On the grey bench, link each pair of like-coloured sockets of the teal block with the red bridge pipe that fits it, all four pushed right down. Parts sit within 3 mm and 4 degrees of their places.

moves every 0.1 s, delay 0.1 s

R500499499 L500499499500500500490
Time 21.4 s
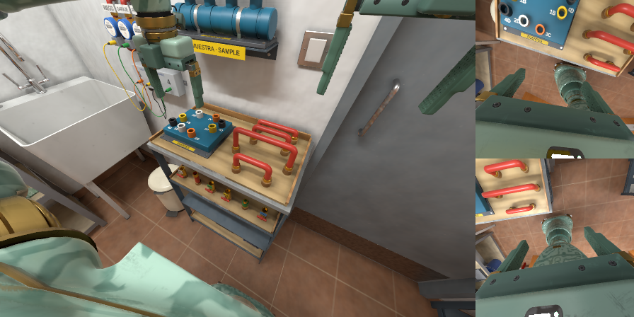C548 R542527301500600500592500460110e592489252 L462551344500600499591500460110e400503308

R503500494 L503501501500503500500
R509500487 L508504503501507501489e507506509
R516500478 L513506504501511502500e511508513
R522499470 L516508505501515502490e514505513
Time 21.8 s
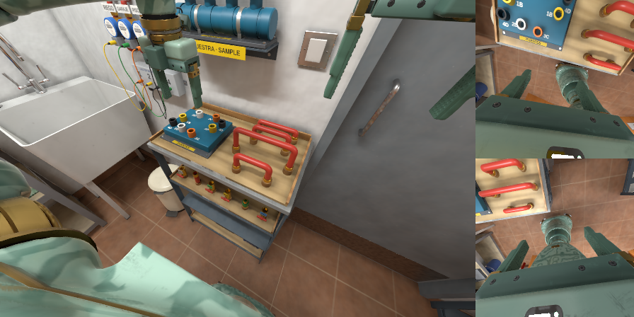C548 R545527298500600500592500460110e595490250 L464552345499600500589501454089e401504310

R525499464 L519509506502518502500
R526499462 L521510506502519502490
R526500463 L525511507502519502500
R526500464 L528513509502519501489
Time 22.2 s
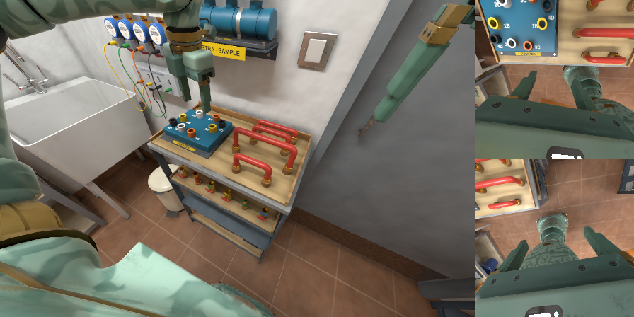C548 R555527283500600501592500460110e606491238 L472556348496600502574504432069e408506316

R525500464 L532515510503519501500
R524499465 L537516511503519501490
R520499471 L541517513503519501500
R515499479 L544517514503519501500
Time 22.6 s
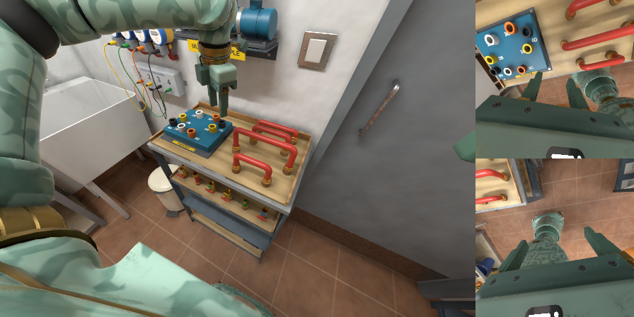C548 R566527269500600501592500460110e616495224 L487563352495600507552508415048e420509322

R508500488 L544517515503519501500
L542515516503519500500
L540513516503519500500
L537512515504519500500
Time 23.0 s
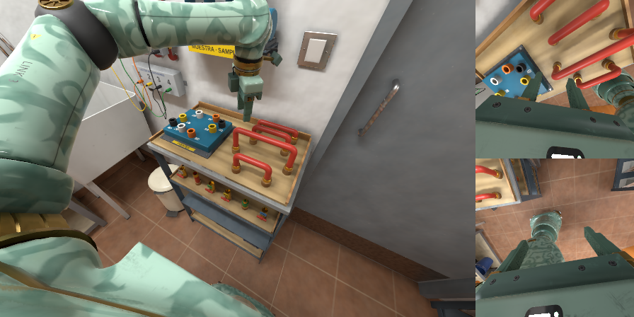C548 R569527265500600500592500460110e618496218 L505570359496599511526512404048e437514328

L535511515504519500500
L532509515504519499500
L529508515503519499500
L526508515503519499500
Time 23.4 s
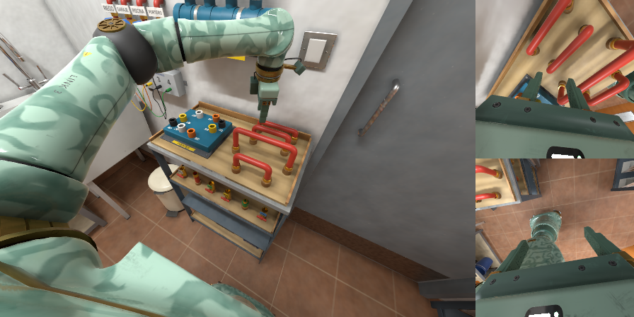C548 R569527265500600500592500460110e618496218 L519574365500599516498516401048e450521330

L525508515504519499500
L524508515504519499500
L522509515504519499500
L520510515503518498500
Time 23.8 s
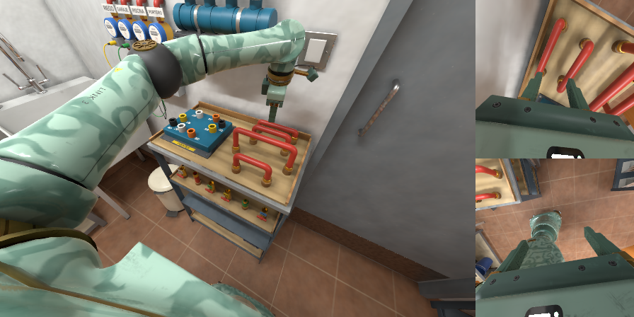C548 R569527265500600500592500460110e618496218 L530578372506598519471520406048e460528330

L516512513503514498500
L511514510502510499500
L506512507
L502506504501502499500
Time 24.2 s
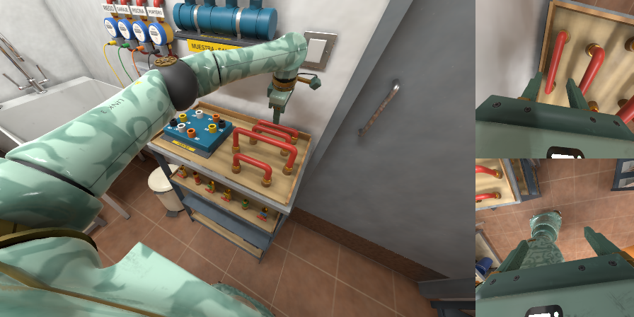C548 R569527265500600500592500460110e618496218 L536584377511597520454522414048e468534328

hold
hold
hold
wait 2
L499499499
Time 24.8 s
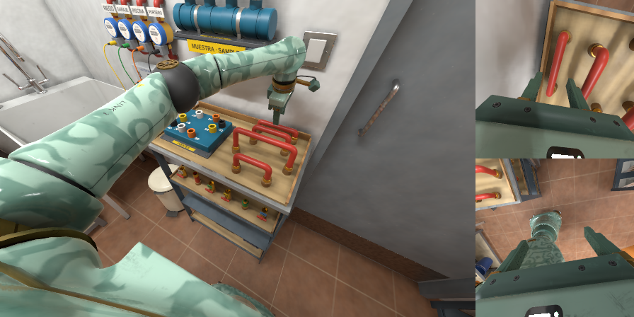C548 R569527265500600500592500460110e618496218 L536585377512597520454524415048e468535328

R500499499
hold
hold
L500500500
R499499499 L501506501
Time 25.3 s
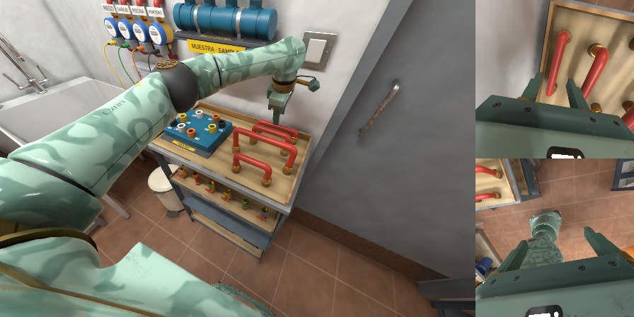C548 R569527265500600500592500460110e618496218 L536585377512597520454524415048e468535328

L502514502
L503521504
L503524505500500500492
L502522505
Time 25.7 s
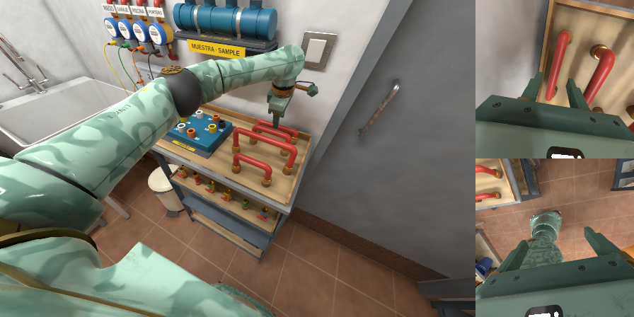C548 R569527265500600500592500460110e618496218 L537590378512597520454523414048e470538328

L502518503500500500494
L501512502
L501507501
hold
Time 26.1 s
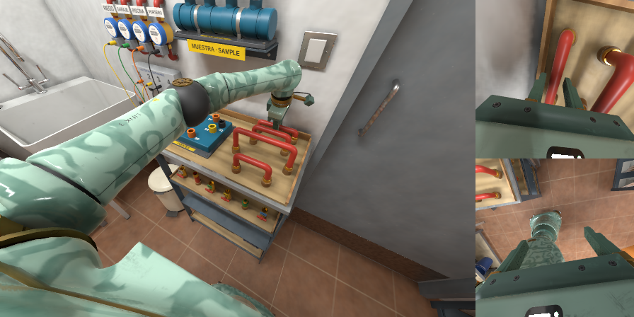C548 R569527265500600500592500460110e618496218 L538598380512597520454523414034e473542326

hold
hold
L499499500501500500466
hold
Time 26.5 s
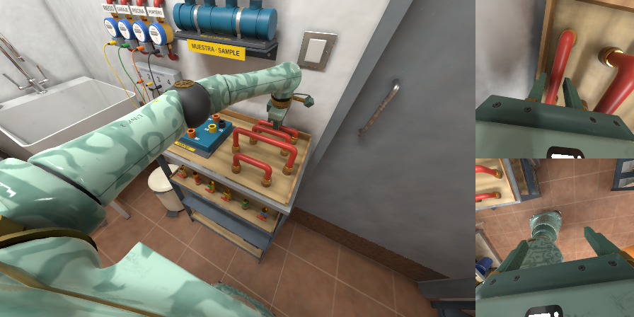C548 R569527265500600500592500460110e618496218 L538599380512597520454523414034e473543326

hold
hold
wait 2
L500486499
L499472498e496483502
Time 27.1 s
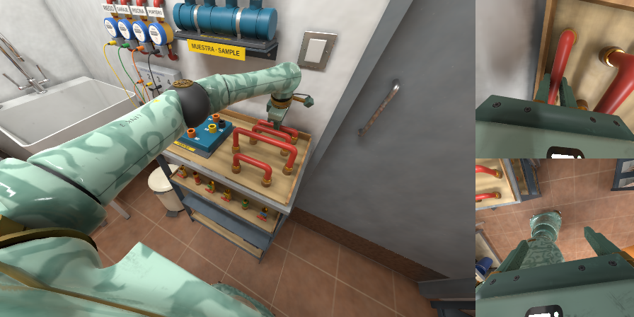C548 R569527265500600500592500460110e618496218 L538599380512597521454524415019e472543327

L493462491502500499500e479476508
L485461482504499498500
L477462479506500496500
L471464480507500495500
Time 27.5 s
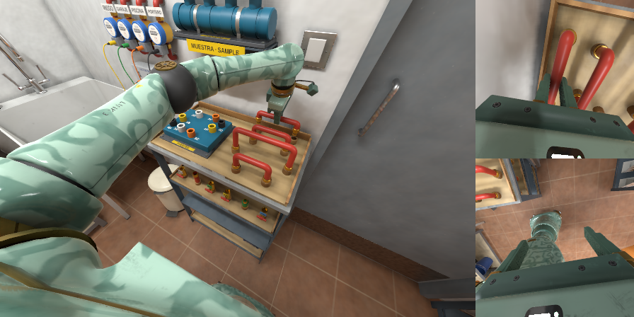C548 R569527264500600500592500460110e618496217 L535586376513596524455528415019e464534329

L464469485507500495500
L458474490507500496500
L454480497507500497500
L451485503506500497500
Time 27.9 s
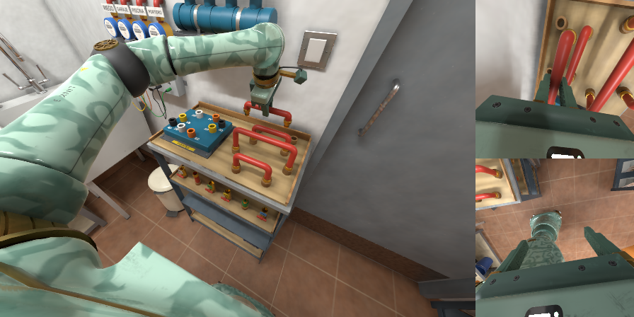C548 R569527264500600500592500460110e618496218 L521573370520592535457540419019e441528331

L450492508503500498500
L449496511
L450499513499500501500
L450500515498500502500
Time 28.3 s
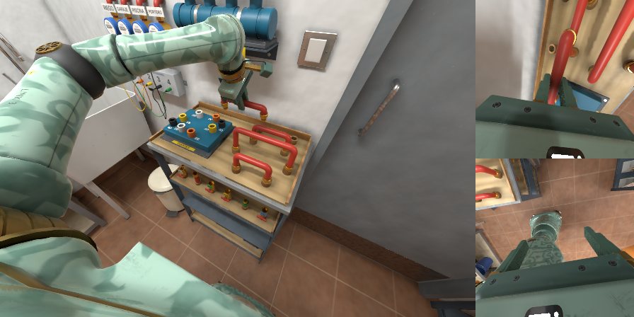C548 R569527264500600500592500460110e618496218 L500569372522589540458546422019e420529328

L450503515496500503500
L450504515494499503500e476501489
L451505515492499504500
L452507515492500505500
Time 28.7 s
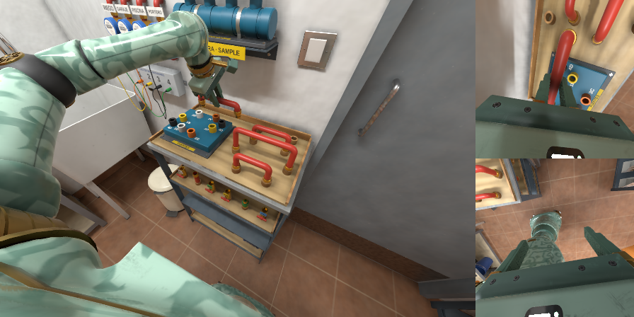C548 R569527264500600500592500460110e618496218 L479570379520592535457540419019e407531323

L455512513492500505500
L461517511492500505500
L475519507494500503500
L488517504
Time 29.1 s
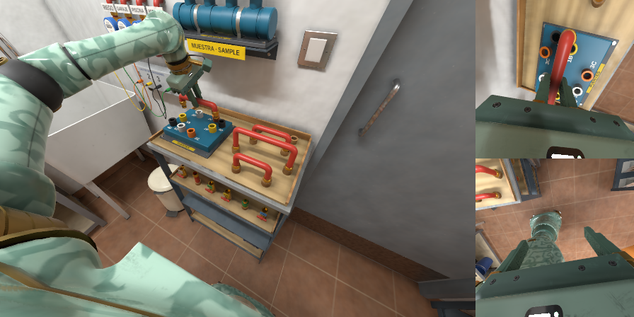C548 R569527264500600500592500460110e618496218 L461575384513596523454526415019e403532321

L496510501500500501500
L499503500
L500500499
hold
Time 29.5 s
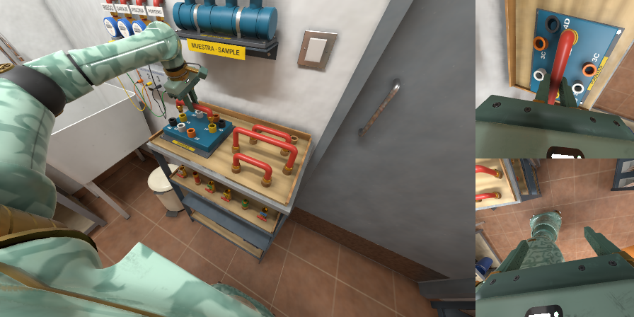C548 R569527264500600500592500460110e618496217 L457580385512597521454524415019e403534321

hold
L501501499
L501503498500499500500
L501506498
L500507499
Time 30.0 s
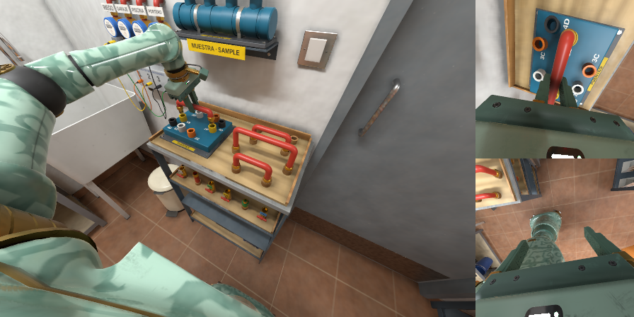C548 R569527264500600500592500460110e618496218 L458581385512597521454524414019e403535321

L500508499
L500508499
L500510499
L500511499500500500500
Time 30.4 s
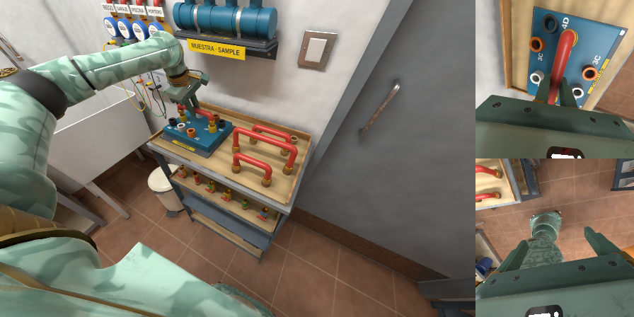C548 R569527264500600500592500460110e618496217 L458584385512597521454524414019e402536320

L500510500
L500507500
L500504499
hold
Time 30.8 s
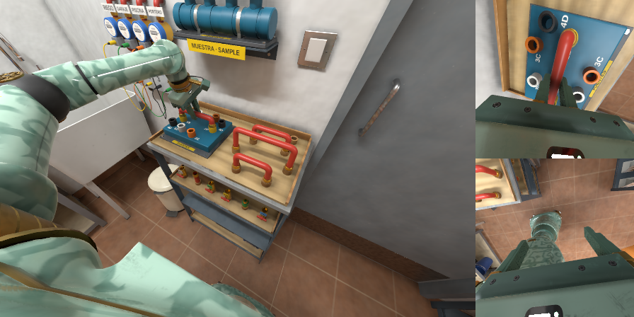C548 R569527264500600500592500460110e618496218 L458588385512597521454524414019e402537321

hold
L500502499
L500501499500500500529
hold
hold
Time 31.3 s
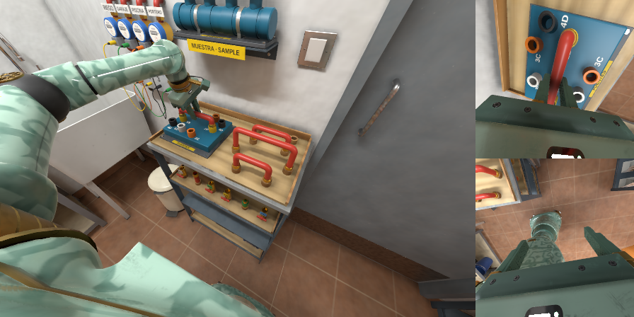C548 R569527264500600500592500460110e618496218 L458588385512597521454524414034e402538320

hold
L500498500
hold
hold
hold
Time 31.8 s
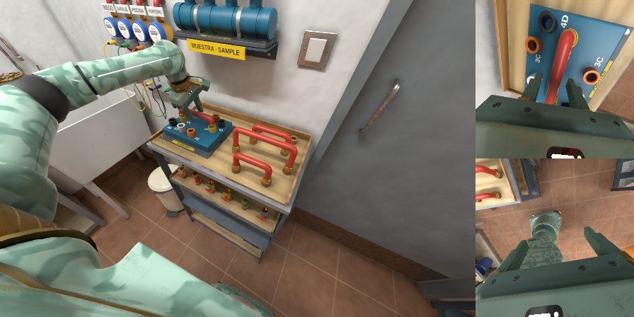C548 R569527264500600500592500460110e618496217 L458588385512597521454524414048e402538320

L498488497
L499477493
L507470483499500501500
L518469474498500501500e502483500
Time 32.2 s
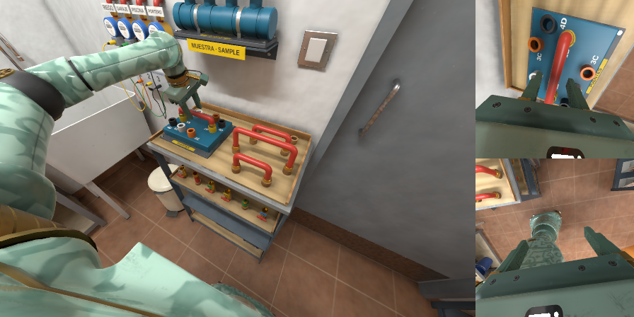C548 R569527264500600500592500460110e618496217 L458582383512597521454524414048e401536320

L528474467497500502500e508481503
L534481463496500502500
L536488460496500502500
L537491459495500502500
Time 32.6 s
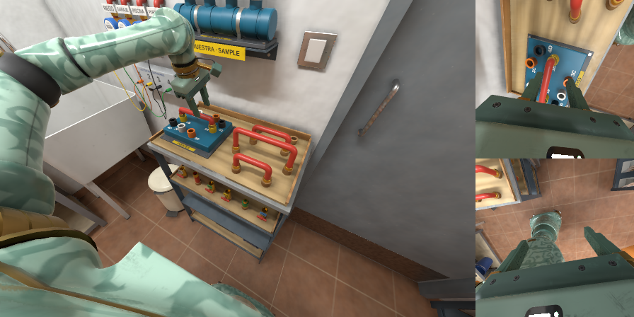C548 R569527265500600500592500460110e618496218 L470573369510598517454520413048e404530321

L537493459495500502500
L538494459495500502500
L537495459495500503500
L537496459495500503500
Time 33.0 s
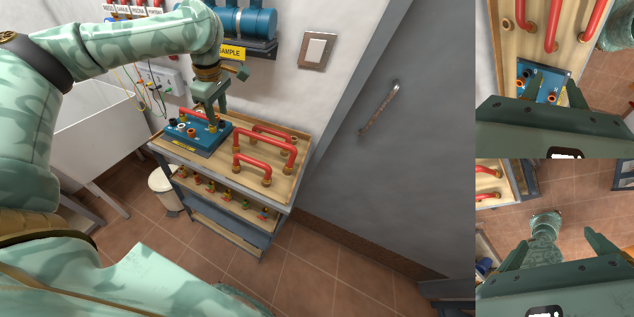C548 R569527265500600500592500460110e618496218 L486570353506599511454513412048e412524324

L537498459495501502500
L537501460494501502500
L536506462494500502500
L533512467495500502500
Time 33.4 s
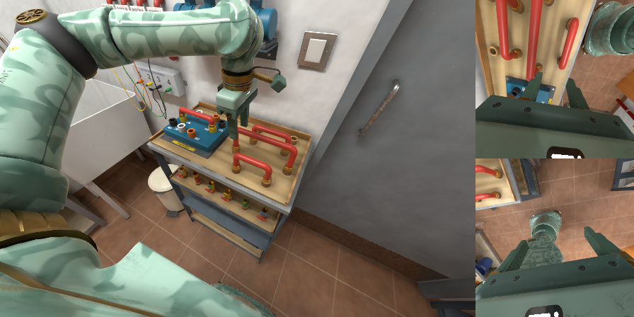C548 R569527265500600500592500460110e618496218 L501570336502600504453504412048e426518328

L522517478
L511518489498500500500
L503512496499500500500
L500505499
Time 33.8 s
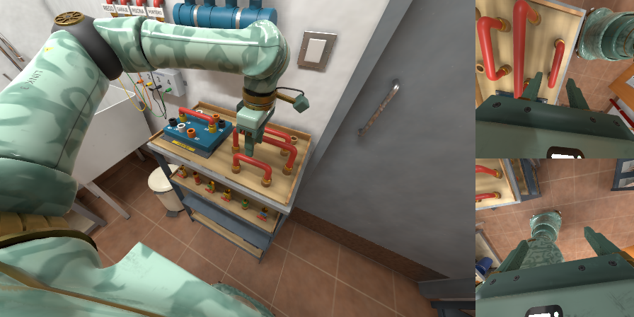C548 R569527265500600500592500460110e618496218 L509577328500600499453500412048e437519329

hold
hold
hold
L499507500
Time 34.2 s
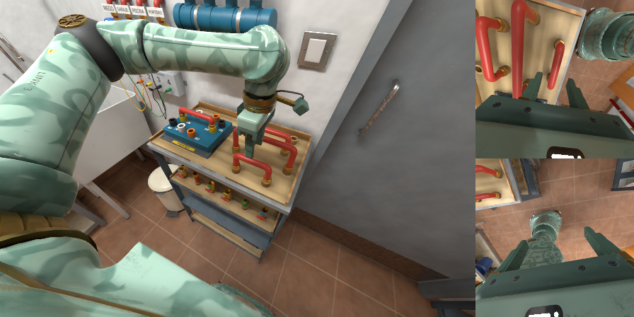C548 R569527265500600500592500460110e618496218 L509577328500600500453500412048e437520330

L499516499
L499522499
L499524499500500500492
L500523499
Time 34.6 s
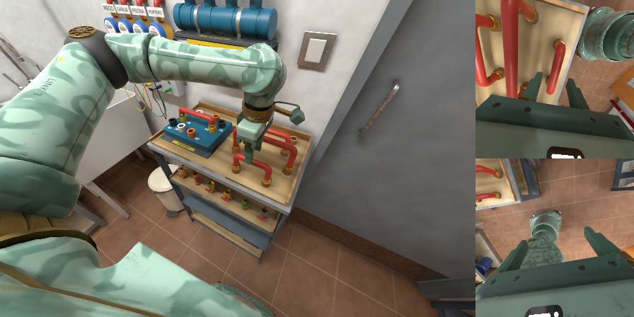C548 R569527265500600500592500460110e618496218 L509584328500600499453500412048e437524330

L500520500500500500494
L500514500
L499508500
hold
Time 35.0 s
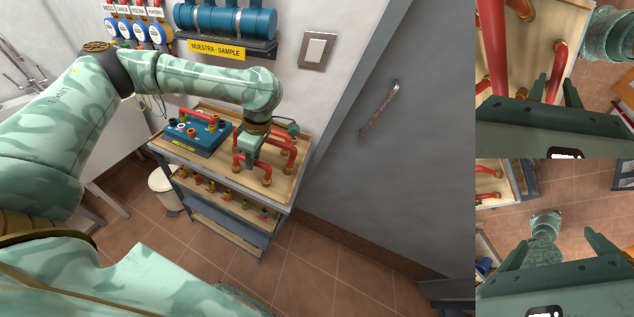C548 R569527265500600500592500460110e618496218 L509592328500600499453499412034e437529331

hold
L500499499
L500499499500500500466
hold
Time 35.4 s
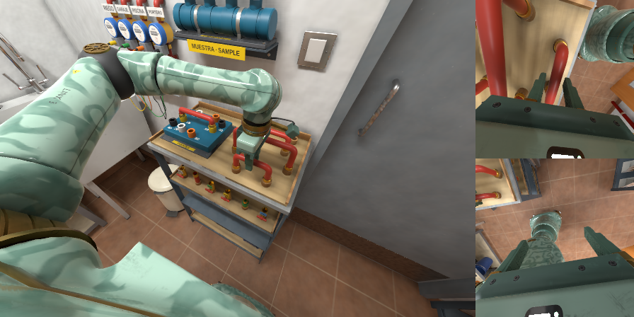C548 R569527265500600500592500460110e618496218 L509592328500600499453500412029e437529331

hold
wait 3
L500486500
L499472500500499500500
L493464503500493499500
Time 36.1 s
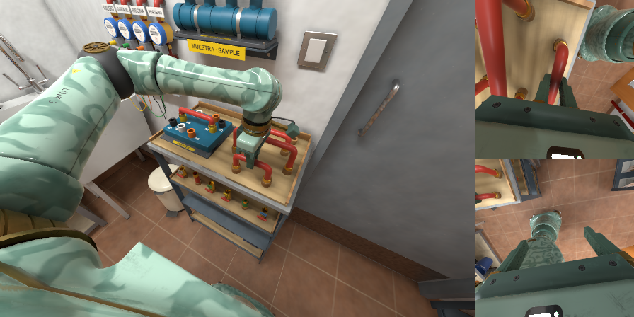C548 R569527265500600500592500460110e618496218 L509591327500600499453499412019e437528331

L486464507500486500500
L479465513500482500500
L476468518500481500500
L473471521499481500500
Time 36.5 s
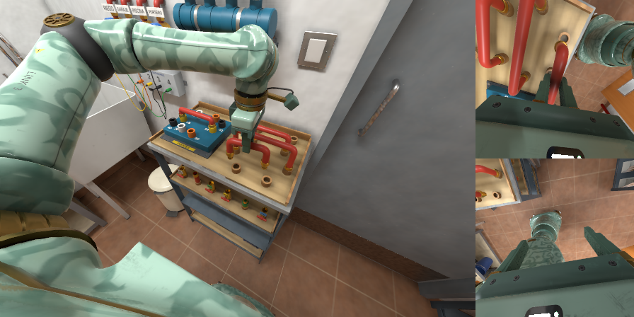C548 R569527265500600500592500460110e618496218 L504576331501600500468500405019e431518329

L470473525500481500500
L467475530500481500500
L466478533500481501500
L465483535500481501500
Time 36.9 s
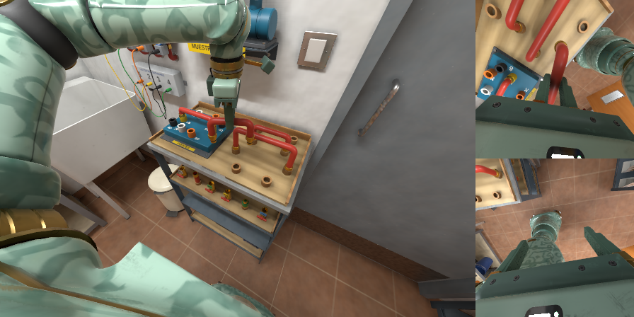C548 R569527265500600500592500460110e618496218 L492564341502600499496499400019e421513324

L465486537500481500500
L465490537500481500500
L466494537501481501500
L469497536501481501500
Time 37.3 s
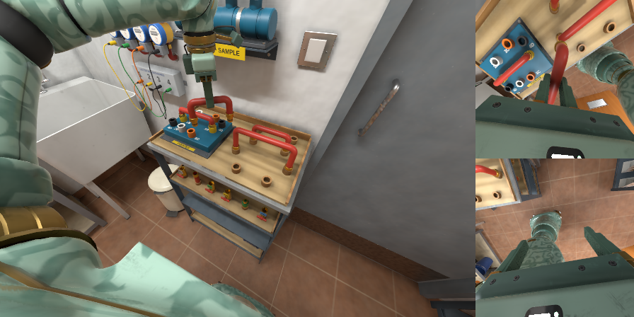C548 R569527265500600500592500460110e618496218 L477559357502600499524498403019e414512321

L471500534501480500500
L473504532500481500500
L475506530500481500500
L478508528501481501500
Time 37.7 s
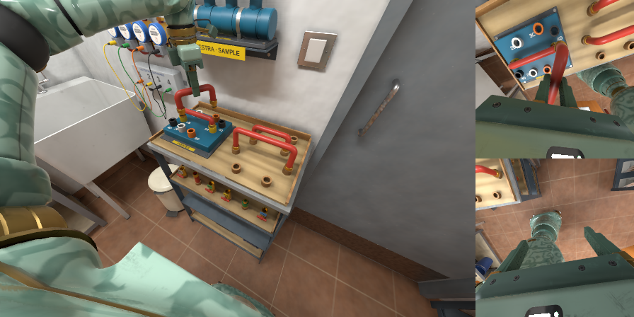C548 R569527265500600500592500460110e618496218 L464559371502600499550498413019e412514321

L481510525501481501500
L483513522501481500500
L485515520501481500500e505505504
L487517517500482500500e506503503
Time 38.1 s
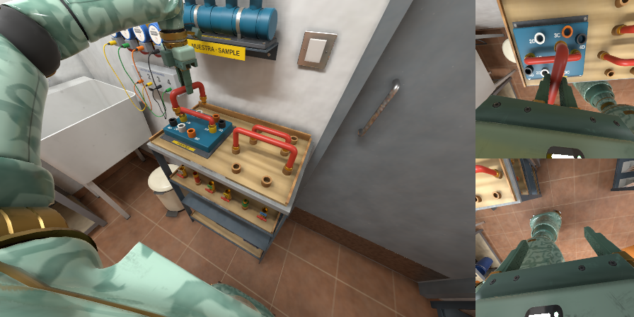C548 R569527265500600500592500460110e618496218 L455563382502600500572499431019e414516323

L489517514500483500500e505504503
L493518509501487500500e501507503
L496517505501492500500
L498511502500496500500
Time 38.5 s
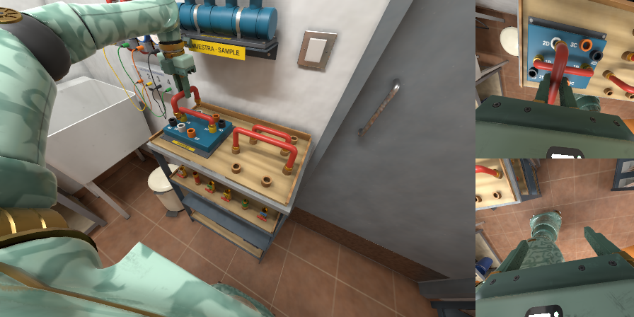C548 R569527265500600500592500460110e618496217 L451571388502600500587499450019e416518324

L500504500
hold
hold
hold
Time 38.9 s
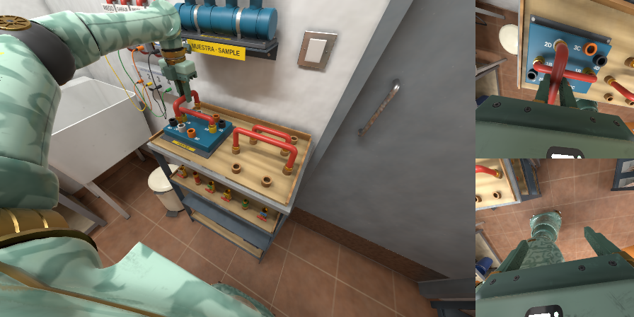C548 R569527265500600500592500460110e618496218 L450574389501600500588499453019e416520325

hold
L499501499
L499503499
L499506499
L500507500
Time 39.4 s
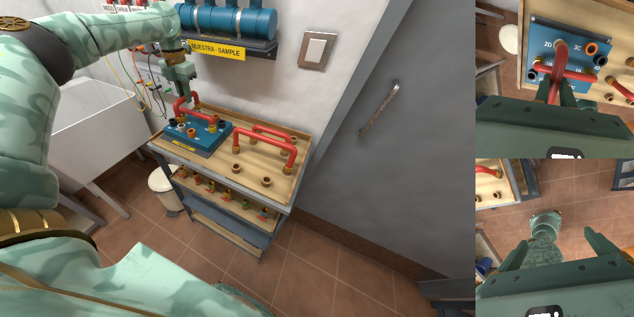C548 R569527265500600500592500460110e618496218 L450575389502600500588499453019e415520325

L500508500
L500509499
L499510499
L499510499
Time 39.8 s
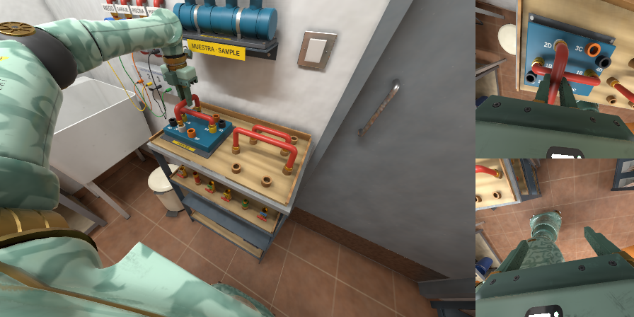C548 R569527265500600500592500460110e618496218 L450579388501600500588499453019e415522325

L500509500
L500507499
L500504499
hold
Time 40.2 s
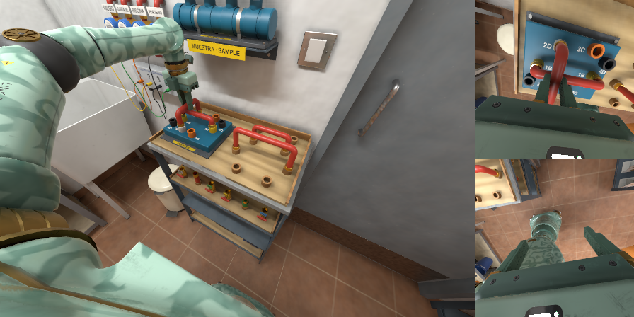C548 R569527265500600500592500460110e618496218 L450582389501600500588499453019e415524325

hold
L500501499
L500500499500500500529
hold
hold
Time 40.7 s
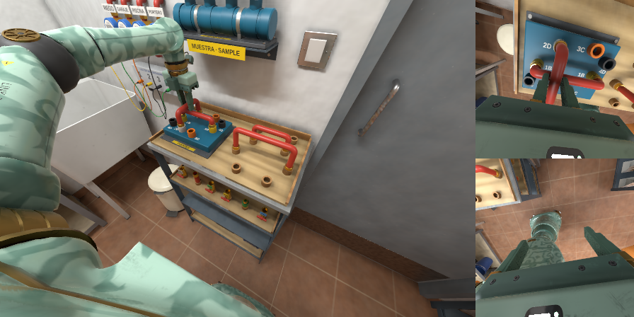C548 R569527265500600500592500460110e618496218 L450582388501600500588499453040e415524325

L499499500
hold
hold
hold
L500488499
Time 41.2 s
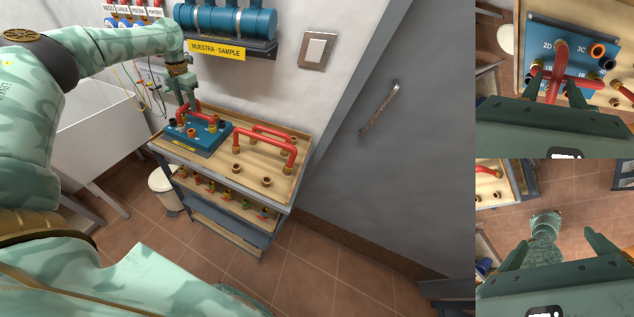C548 R569527265500600500592500460110e618496218 L450582389501600500588499453048e415524325

L501476498500501500500
L509468493500507500500
L517468488500513501500
L524472484500517501500
